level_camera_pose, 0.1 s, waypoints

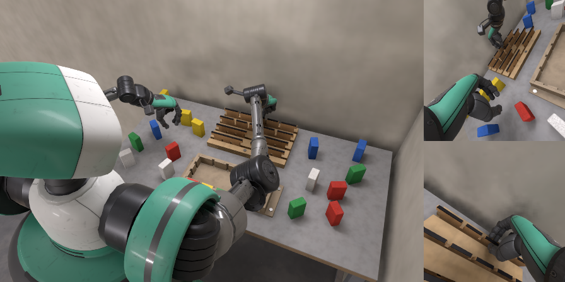R 117 824 874, 0 100 -1, 43 1 90, 10, tips 16 36 123, 23 62 125, 6 60 124, -10 40 65, -21 39 59. L -207 742 783, 0 100 0, -82 0 -57, 18, tips 15 -30 124, 23 -64 125, 6 -63 125, -10 -40 66, -22 -39 60. Base. Camera 882, -6 73 68, 100 8 0
R529706469500600499543501590010t500500500i500500500m500500500r500500500l500500500 L448685446500600500418500443018t500500500i500500500m500500500r500500500l500500500 B500500500

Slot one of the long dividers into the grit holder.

R529706469501600498543501590000t500503499i500498500m500498499r500500498l500500499 L448685446500600500419500442018m500501499l501500499 B499500500
